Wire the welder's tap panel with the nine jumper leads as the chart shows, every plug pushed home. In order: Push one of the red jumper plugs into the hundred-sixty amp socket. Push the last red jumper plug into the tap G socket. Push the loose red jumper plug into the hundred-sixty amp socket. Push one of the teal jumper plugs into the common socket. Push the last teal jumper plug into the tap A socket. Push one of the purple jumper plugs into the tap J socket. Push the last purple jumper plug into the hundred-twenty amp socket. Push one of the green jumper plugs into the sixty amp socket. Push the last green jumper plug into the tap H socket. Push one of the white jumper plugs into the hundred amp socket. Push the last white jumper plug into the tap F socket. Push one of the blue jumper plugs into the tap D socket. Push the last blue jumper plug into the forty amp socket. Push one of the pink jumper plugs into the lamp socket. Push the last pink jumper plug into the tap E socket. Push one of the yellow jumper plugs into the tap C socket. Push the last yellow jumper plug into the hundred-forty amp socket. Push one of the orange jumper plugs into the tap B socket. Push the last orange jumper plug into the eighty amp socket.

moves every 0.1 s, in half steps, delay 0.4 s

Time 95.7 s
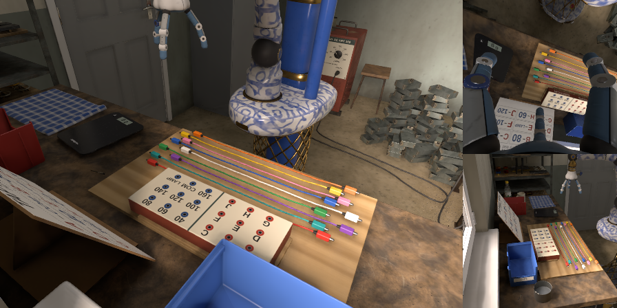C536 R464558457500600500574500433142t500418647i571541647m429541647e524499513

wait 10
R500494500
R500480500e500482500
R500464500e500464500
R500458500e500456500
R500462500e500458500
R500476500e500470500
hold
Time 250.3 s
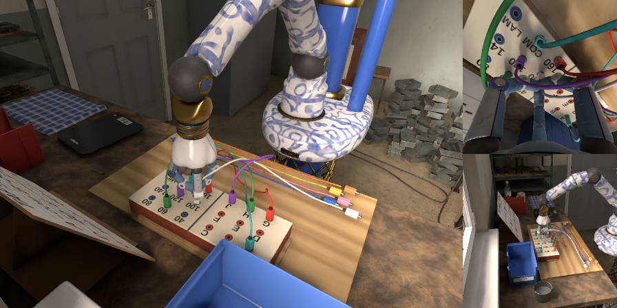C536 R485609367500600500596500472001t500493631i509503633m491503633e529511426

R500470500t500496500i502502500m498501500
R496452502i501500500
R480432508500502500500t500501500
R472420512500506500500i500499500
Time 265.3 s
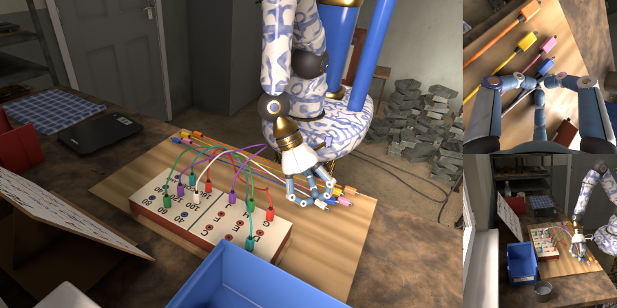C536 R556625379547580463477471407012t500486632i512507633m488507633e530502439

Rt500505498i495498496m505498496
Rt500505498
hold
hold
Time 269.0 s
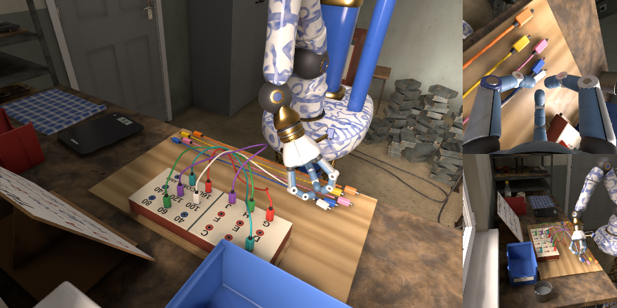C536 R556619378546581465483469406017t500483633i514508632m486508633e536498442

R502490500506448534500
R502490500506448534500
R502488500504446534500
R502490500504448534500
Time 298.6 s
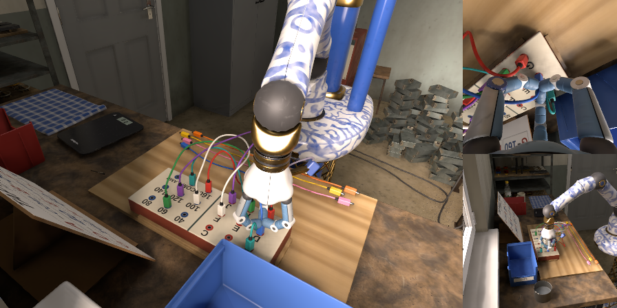C536 R519610346500600500488500401003t500490632i506503630m491506632e544514416

R500472500m497502501
R504456496
R518438486
R528424482502498500500m501500500
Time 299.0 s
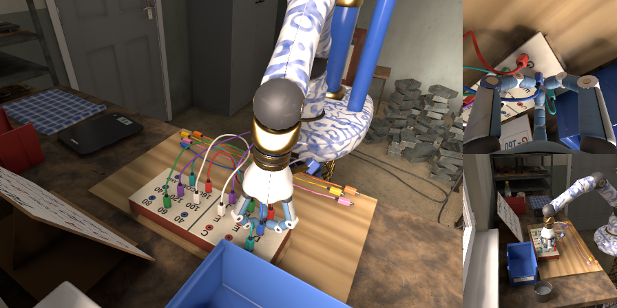C536 R519609346500600500488500401018t500483633i514508632m485508632e544513417

R510418514508490502500
R484422554516480504500
R462432582520474506500m501499500
R448446594522472508500
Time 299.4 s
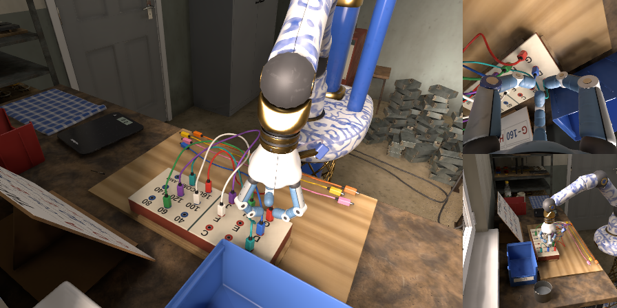C536 R522596343500600500489500401019t500483632i514508632m484509633e546511418

R442462600522472508500
R440474606524470506500
R440486608524470506500
R440498608524470508500
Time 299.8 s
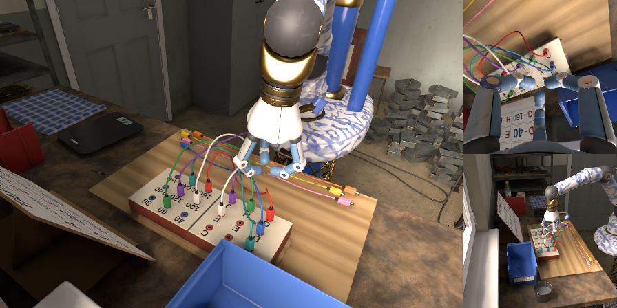C536 R515581359494599512506512401018t500483632i514508632m485508633e546503427

R442510608524470508500
R442520606524470508500
R442532604524470508500
R444546600524472508500
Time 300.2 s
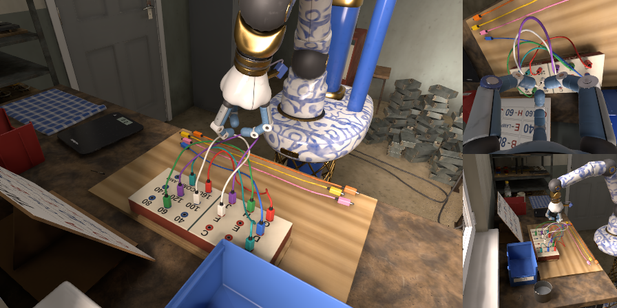C536 R502577382484596525527528408018t500483632i514508632m485508633e546497438

R448558596522474508500
R450566592520474508500
R452574590518474506500
R456578584518476506500e488510484
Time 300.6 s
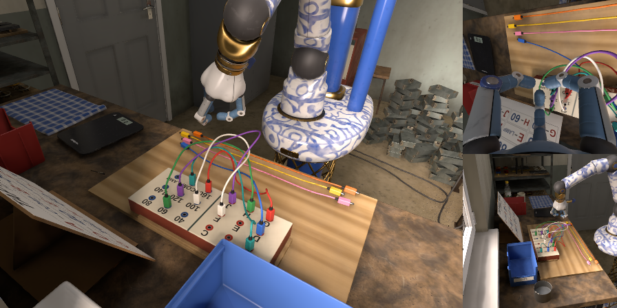C536 R489584404472589535544544422017t500483632i514508632m485508633e546494445

R466578566514480506500
R478572546510486504500
R488560526
R496546510
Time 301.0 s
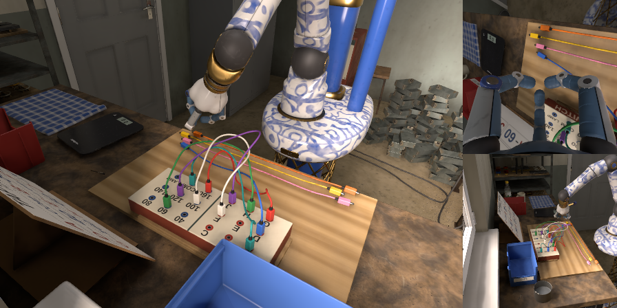C536 R477599424461582541554557438017t500483632i514508632m485508633e543495444

R500528504500498500500
R500512502
hold
hold
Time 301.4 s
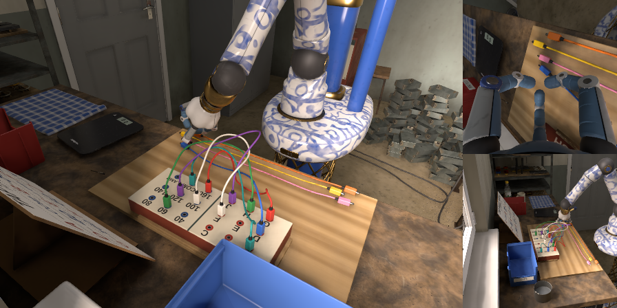C536 R474612430457580542557560444017t500483632i514508632m485508633e539499438

hold
R492524506
R484548512
R486548512
R492536508
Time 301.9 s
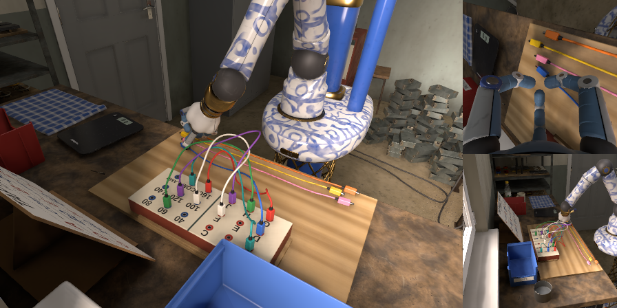C536 R474614430457580542558560444017t500483632i514508632m485508633e539499437

R498524504
R498518502
R500512500
R500510500500500502500
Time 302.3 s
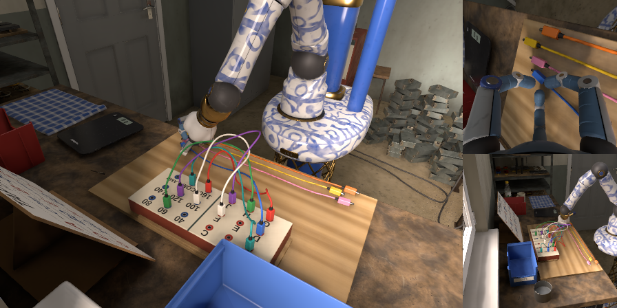C536 R471623432457580542558560444017t500483632i514508632m485508633e535504431

hold
Rm501502500
Ri500504502m501503500
hold
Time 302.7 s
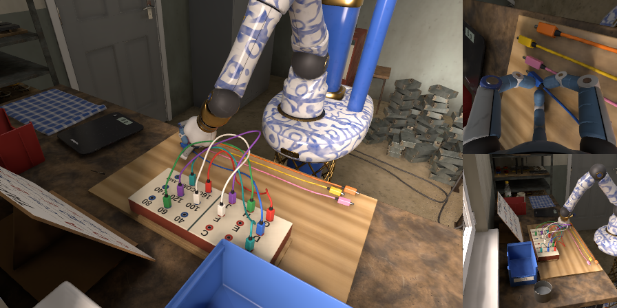C536 R472626432457580542557560444016t500483632i514506632m485506632e534506429

Rt500502501i498503502m503502501
Rt500505500i496501501m505500501
Rt500505500i496500501
Rt500505500i495500501m506499500
Rt500499500i495500500m506498500
Rt500499500i498502500m505498500
R494508502t500501499i496500498m502499498
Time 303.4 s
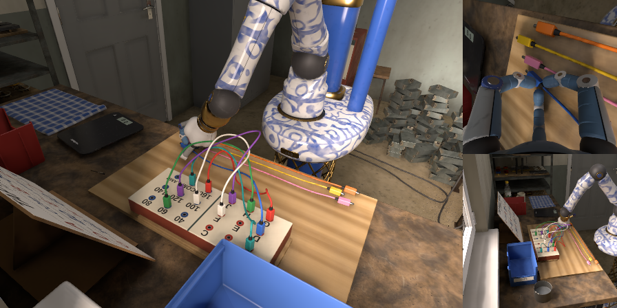C536 R472626432457580542557560444012t500486633i514505633m488506633e534506430

Rt500505498i493499496m505498496
hold
hold
R496504502
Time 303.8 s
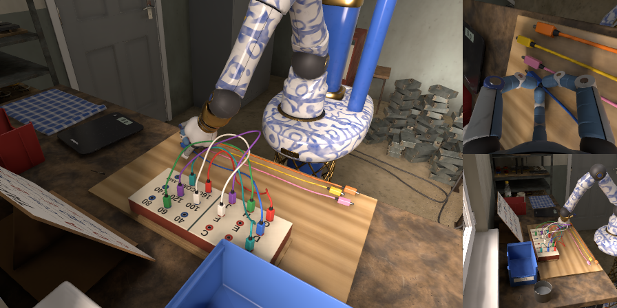C536 R472626432457580542558560444010t500486633i514505633m491504634e534506429

R496500502
R496492502
R498484502
R500476502t500503499i494499497m506496496
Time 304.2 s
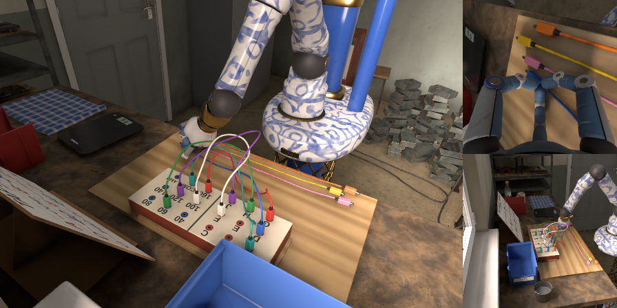C536 R472626432457580542557560444007t500488632i511504631m492505633e534506430

R500474500500500500500i493498496m507497495
R500484500t500503498m507497495
Rt500502499i494498497m506498496
Rt500502499i493498496m507497495
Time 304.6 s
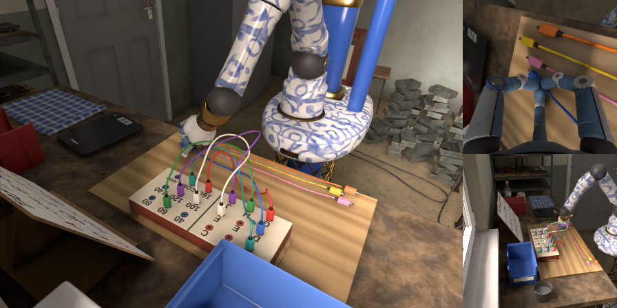C536 R471623432457580542557560444004t500491631i510504631m492504632e535504432

hold
R500498500t500502499
R500490500m508497495
R500480500
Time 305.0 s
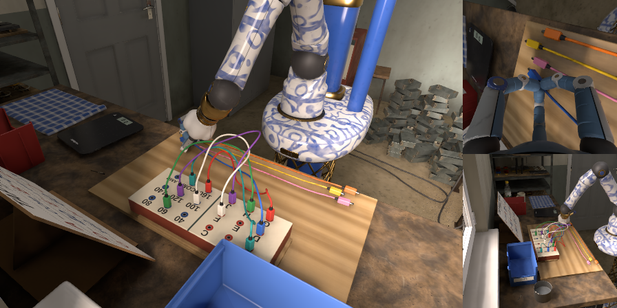C536 R471620432457580542557560444002t500492630i510504631m492503632e536503433

R500466498
R502448490498498496500
R504432476496494492500
R506420462494490488500t500503499i492497496
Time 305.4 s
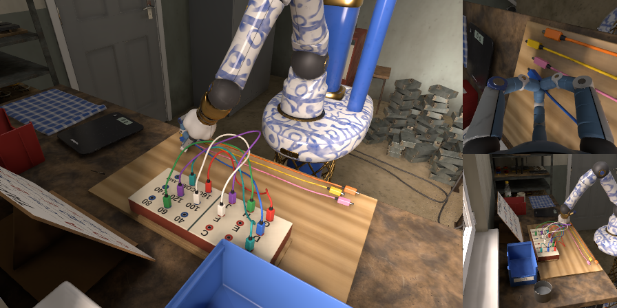C536 R471619432457580542557560444002t500492630i510504632m492503632e537502435

R508412446490486484500t500504498i491497495m509496494
R510408436488484482500i490496494m510496493
R510412428490482480500t500505497i489496493m511495492
R512422418490482480500
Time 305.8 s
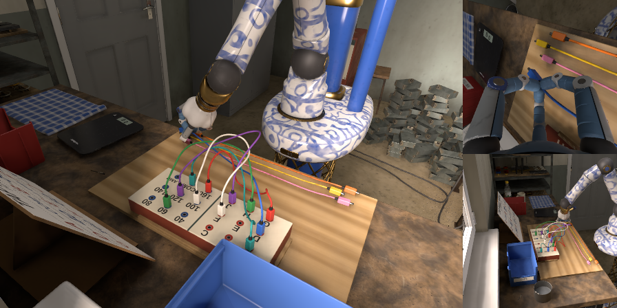C536 R472604427459583538563556445002t500492631i510504632m492503632e541495444

R512438406488482480500
R514454400488482480500
R516472392488482480500m512495492
R518486386488482482500
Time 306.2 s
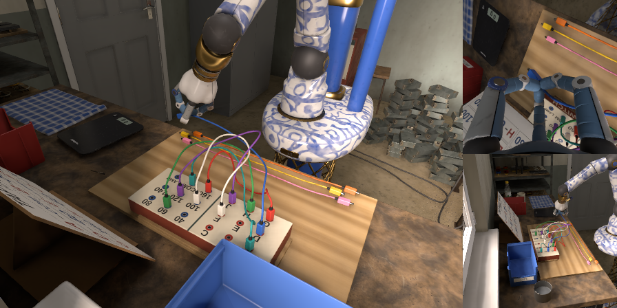C536 R475587414466590527575544450001t500493631i509504632m492503633e544492451

R516494384488484482500
R516500386488484482500
R516512386488484482500
R516524392488484478500
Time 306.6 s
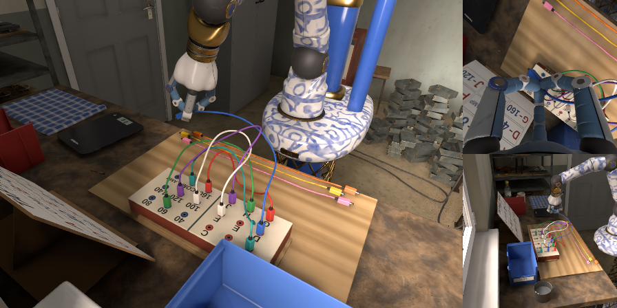C536 R479578391477596516586528458001t500493631i509504633m492503633e539496443

R512558418486488474500
R504590448486494470500
R500594476488498472500
R498586492490500476500
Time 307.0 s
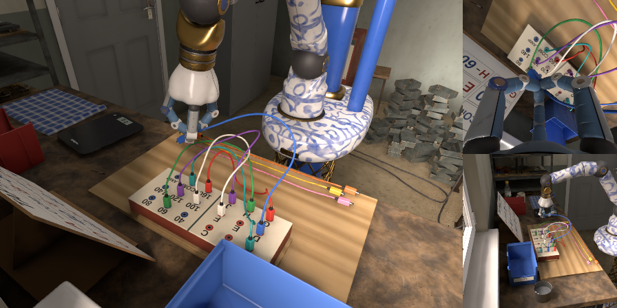C536 R483578366489599506594512467001t500493631i509503633m492503633e530507430

R498568500492500482500
R498548502494500488500
R498528502
R500512502498500498500
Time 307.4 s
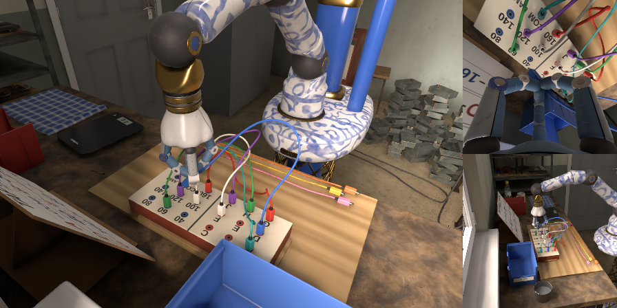C536 R485598356512599498595488471001t500493631i509503633m492503633e520518425

hold
R500500500
hold
hold
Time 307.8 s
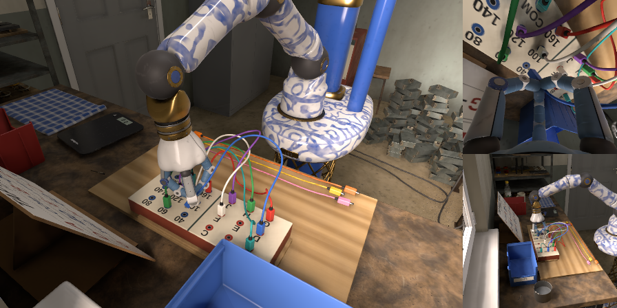C536 R485604356518598495594482472001t500493631i509503633m492503633e517520425

hold
hold
R502508500504500512500
R504514498508500522500
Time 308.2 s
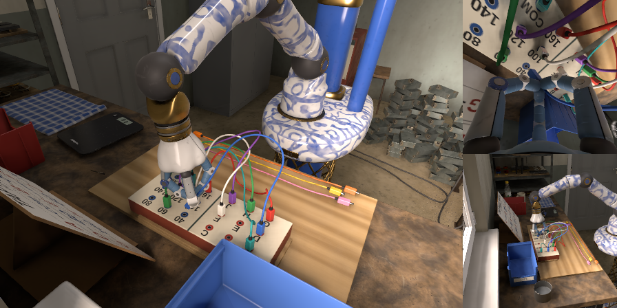C536 R485605356518598495594481472001t500493631i509503633m492503633e517520425

R504514494506500518500
R500514492
R498514492
R498510494
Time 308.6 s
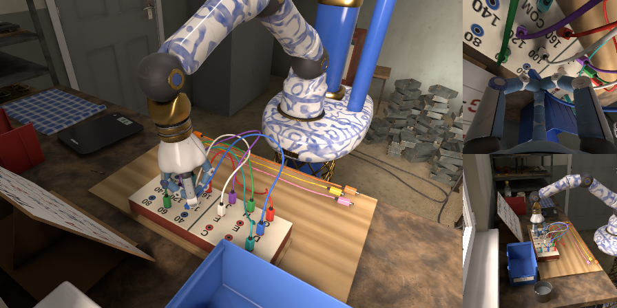C536 R485606356512599497595487472001t500493631i509503633m492503633e520519424

R496502500500500502500
R490498504500500504500i490496493m511495492
R486496506500500504500t500505497i489495492m512494491
R484498506502500504500
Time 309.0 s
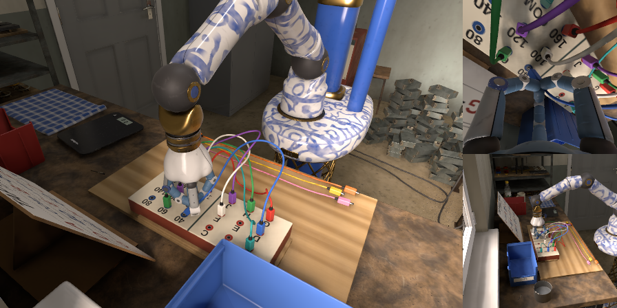C536 R485609355507600498596493471001t500493631i509504633m492503633e520521422

R482498508502500506500
R482500508502500506500
R482502508502500504500
R484504506502500504500
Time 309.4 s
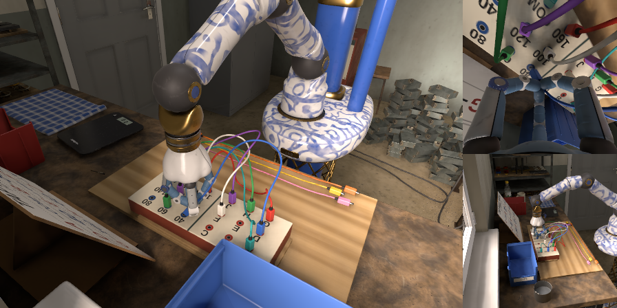C536 R483608355504600499596496471001t500493631i509504633m492503633e521520422

R490508504
R496512502
R498516502t500506496
R498520502
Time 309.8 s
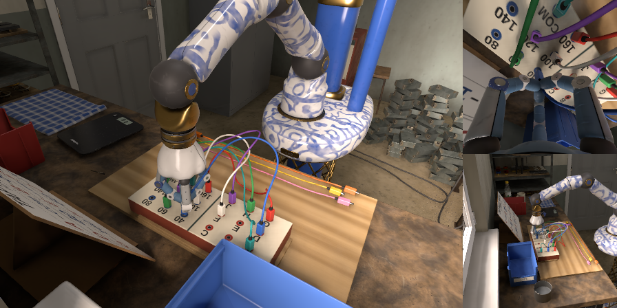C536 R480607356501600499596499471001t500493631i509503632m492503633e521520423

R498524502
R498524500
R500522500
R498522500
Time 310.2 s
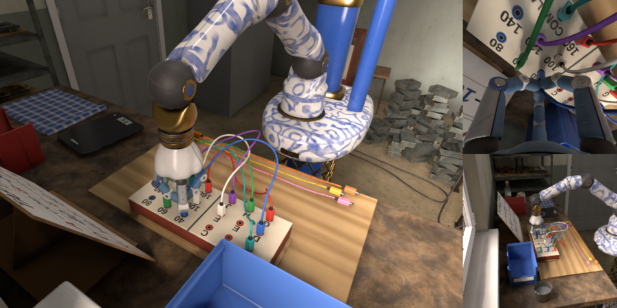C536 R479608357500600499596500471001t500493631i509503632m492503633e520520422

R498522500
hold
hold
R498510500t500504497i490496494m510495493
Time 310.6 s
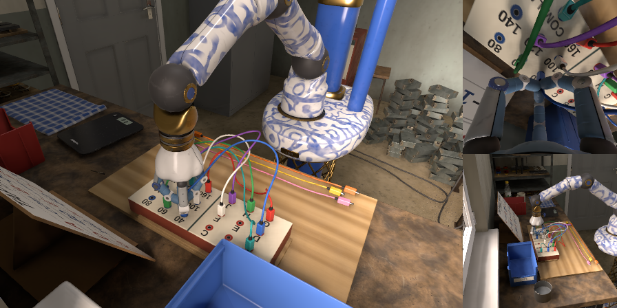C536 R479609357500600499596500471002t500493631i510504632m492503632e520521422

R498500500t500499499i495499497m504499497
R498498500t500493501i502503500m496503500
R498496500t500491502i505505501m493505501
R500492500i505505501m493506501
R502488500i504504501m495504501
R500476500i502501500m498501500
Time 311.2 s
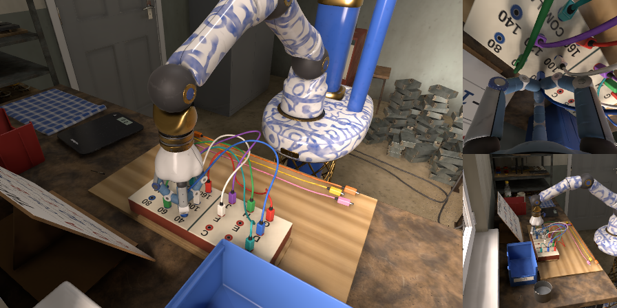C536 R479609357500600500596500471002t500492630i510504632m492503632e520521422

R496464502
R480452508i500499500
R464444512
R448440516
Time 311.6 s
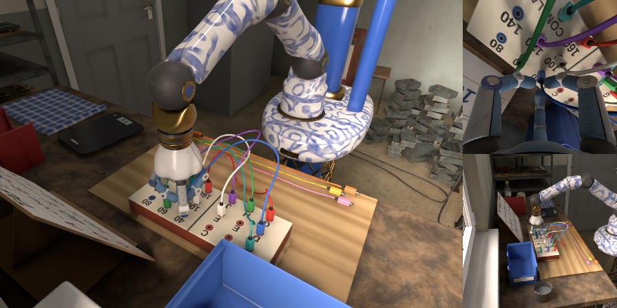C536 R479607357500600500596500471017t500484633i514509633m486509633e521520423

R444438518
R460440512
R482446506
R496460502
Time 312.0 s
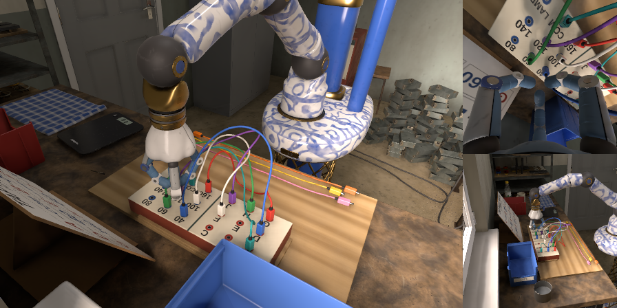C536 R473596359500600500596500471018t500484633i515508633m485508633e518519425

R498474500
hold
R500498500
hold
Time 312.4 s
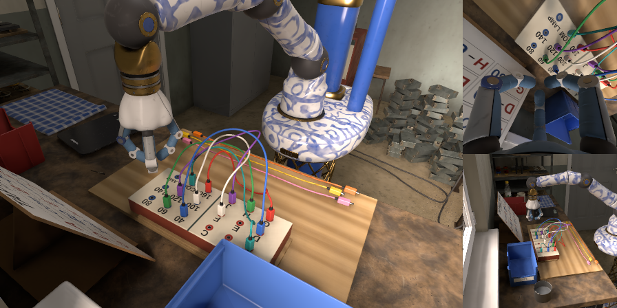C536 R466583361500600500596500471018t500484633i515508633m485508633e516521425

hold
hold
R520496504500492500500t500504500i497499500m503499500
R546492508500482500500t500502498i497499498m503499498
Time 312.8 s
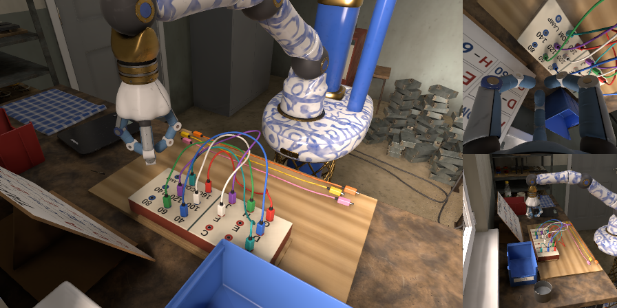C536 R466581361500600500596500471018t500484633i515508633m485508633e516521425

R572486512500472500500t500508495i489494493m511494493
R592484516500464500500t500500499i499500500m501499500
R608480520500458500500t500505498i493496496m507496496
R616480524502454498500t500498503i503502504m498501504
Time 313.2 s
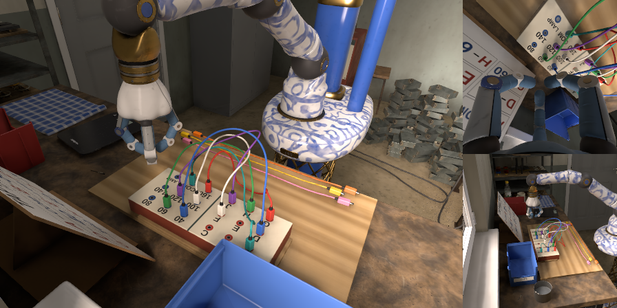C536 R468581361500600500597500476015t500485633i514508633m486508633e519517427

R606502532502458498500t500501500i497498499m503498499
R588530542502468498500t500506497i492495495m508496495
R560562556500482498500t500499502i502501502m498501502
R532590564t500498502
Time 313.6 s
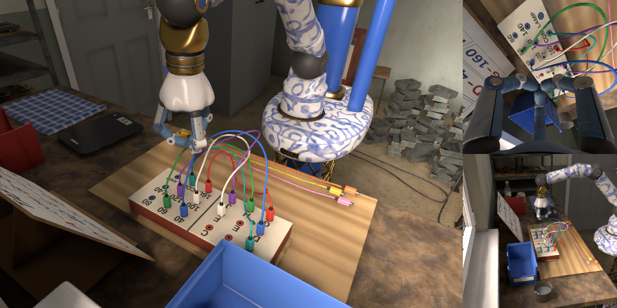C536 R493577366499600500600501509003t500490630i508504629m492504630e532502437

R516608556
R510612542m498502501e492508486
R506598522
R502578508
